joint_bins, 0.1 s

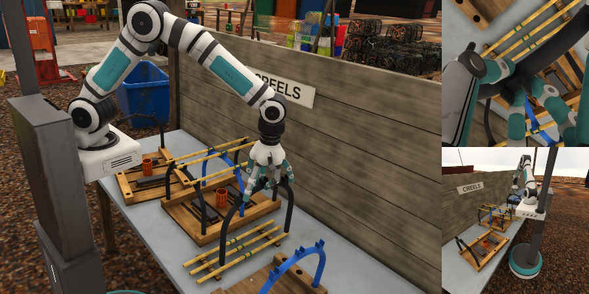R joints 57 31 95 2 56 -140, 376 -464 405, 1 4 -100, 14 99 4, 15, tips 0 -14 146, 93 -30 144, 8 14 145, -8 14 146, -90 -29 144. Torso joints 871. Base. Camera -328 -1001 967, 62 64 -45, 73 -68 3

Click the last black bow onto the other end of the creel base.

121 117 137 127 129 136 32 128 128 128 128 128 128 128 128 128 128 128 128 128 128 128 128 128 128 128
